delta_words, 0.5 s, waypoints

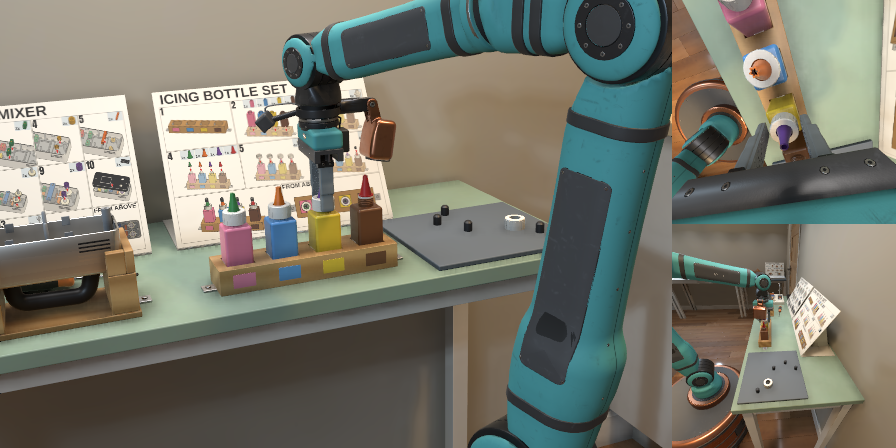R -37 384 1317, 1 100 -1, -27 1 96, 44. Camera 506, -1 31 95, 100 4 0

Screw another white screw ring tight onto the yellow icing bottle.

R down 1 ccw 72 open 1
